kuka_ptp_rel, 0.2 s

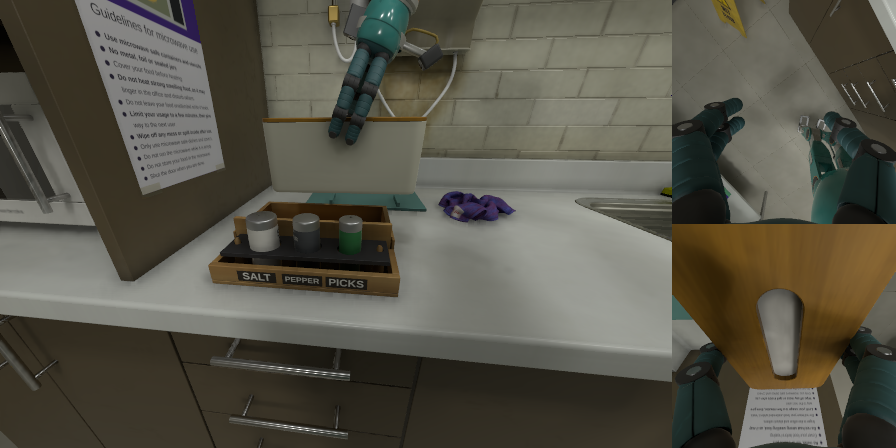R joints 71 79 -43 104 98 -83 -99, 490 -277 1063, 24 27 -93, -78 63 -2, 115, tips 0 -69 146, 12 63 147, -12 63 147. L joints 59 126 -34 135 -67 75 -42, 301 379 1113, 26 7 -96, 18 -98 -2, 90, tips 0 54 145, 12 -53 146, -12 -53 147. Torso joints 482. Base. Head -34 24. Camera 185 -52 1072, 76 -51 -41, -56 -83 0

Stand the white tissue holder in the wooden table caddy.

R: PTP_REL {A1 1.72, A2 -4.29, A3 -1.31, A4 -2.43, A5 -2.49, A6 -0.19, A7 1.64}
R: GRIP(99.7)
L: PTP_REL {A1 0.05, A2 0.06, A3 0.04, A4 0.09, A5 0.05, A6 0.00, A7 0.05}
L: GRIP(90.0)
